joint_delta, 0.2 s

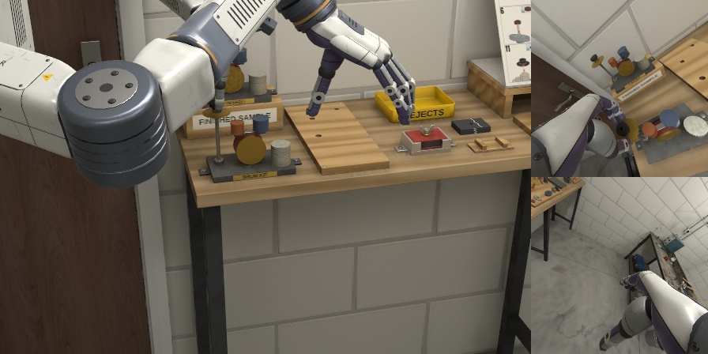R joints 82 25 -69 95 -130 92 -118, 622 -64 342, 0 0 -100, 100 0 0, 96, tips 15 -12 123, 21 106 124, 4 106 125, -13 107 122, -28 104 102. L joints 50 73 -71 124 58 -115 161, 351 417 153, 0 0 -100, 38 -93 0, 31, tips 15 -24 124, 24 -70 125, 6 -70 125, -10 -40 66, -21 -39 59. Torso joints 859. Base. Camera 603 -1065 757, -9 88 -46, 100 10 -2

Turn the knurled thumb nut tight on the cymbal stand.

R500500500499500500500500t500500500 L499499501499500499500498t500497500i500502500m500503500r500500500l500500500 B500500500
